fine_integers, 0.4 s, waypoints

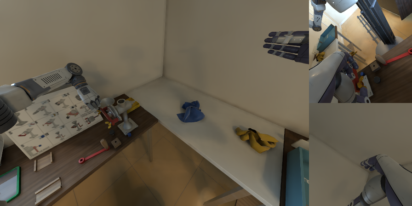R 483 -368 572, 64 77 -2, 77 -64 -4, 96, tips 15 -12 123, 21 106 124, 4 106 125, -13 107 122, -28 104 102. L 561 327 214, 0 -7 -100, 72 69 -4, 30, tips 16 -16 107, 16 -79 108, 6 -43 74, -10 -41 65, -22 -39 59. Head -2 40. Camera 135 -2 621, 77 -2 -64, -3 -100 0
48298,-36780,57194,-17228,-7637,-16546,9600,1494,-1202,12307,2111,10563,12425,394,10632,12533,-1255,10667,12163,-2814,10435,10223,56130,32668,21376,12187,28605,-951,3029,1624,-1587,10716,1620,-7885,10764,648,-4348,7380,-996,-4087,6489,-2152,-3873,5939,-272,6994

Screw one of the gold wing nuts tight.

48315,-36772,57185,-17242,-7622,-16554,9600,1492,-1200,12307,2112,10562,12425,393,10631,12533,-1256,10666,12164,-2815,10434,10224,56075,32786,21521,12197,28617,-964,3031,1572,-1534,10754,1617,-7891,10758,649,-4343,7372,-996,-3987,6561,-2124,-3880,5959,-272,6994
